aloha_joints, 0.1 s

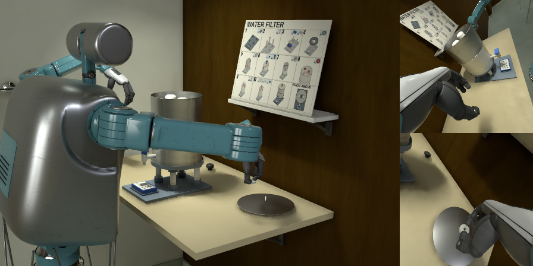R joints 96 35 -94 91 -122 54 -134, 629 -121 91, -1 0 -100, 93 36 -1, 9, tips 18 30 107, 18 62 108, 6 45 65. L joints 77 97 -42 95 123 -86 -45, 412 480 302, 0 0 -100, -64 76 1, 47, tips 16 -16 124, 24 -78 125, 6 -78 125. Torso joints 191. Base. Camera -333 -1284 618, 53 82 -23, 84 -54 1
[1.341, 1.697, -0.731, 1.663, 2.140, -1.494, -0.791, 0.49, 0.016, -0.016, 0.124, 0.024, -0.078, 0.125, 0.006, -0.078, 0.125, 1.673, 0.608, -1.636, 1.596, -2.132, 0.937, -2.338, 0.09, 0.018, 0.030, 0.107, 0.018, 0.062, 0.108, 0.006, 0.045, 0.065, 0.191, 0.000, 0.000, 0.000]

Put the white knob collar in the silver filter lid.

[1.290, 1.740, -0.647, 1.676, 2.183, -1.499, -0.793, 0.49, 0.016, -0.016, 0.124, 0.024, -0.077, 0.125, 0.006, -0.079, 0.125, 1.696, 0.634, -1.597, 1.657, -2.146, 0.988, -2.324, 0.00, 0.018, 0.032, 0.105, 0.019, 0.058, 0.106, 0.006, 0.045, 0.064, 0.167, 0.000, 0.000, 0.000]
